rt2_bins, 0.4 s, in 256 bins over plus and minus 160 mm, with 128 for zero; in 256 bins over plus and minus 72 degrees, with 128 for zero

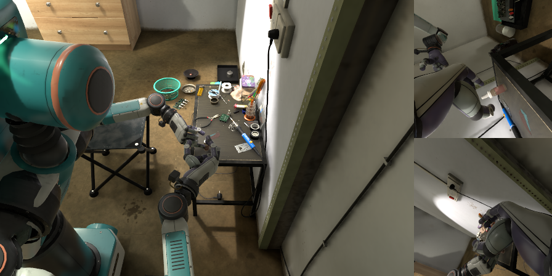R 449 217 653, -26 96 6, 96 26 -7, 40, tips 15 20 122, 24 75 123, 6 75 123, -9 31 78, -18 32 70. L 446 399 477, 92 4 -38, -3 100 3, 29, tips 15 -15 122, 15 -81 123, 6 -37 87, -9 -31 78, -18 -32 70. Camera 485 -317 1223, -2 70 -72, 100 2 0

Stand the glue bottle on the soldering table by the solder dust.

0 128 128 128 128 128 128 143 128 128 128 128 128 128 128 128 128 128 128 128 128 128 128 90 130 162 128 128 128 177 128 128 128 128 128 128 128 128 128 128 128 128 128 128 128
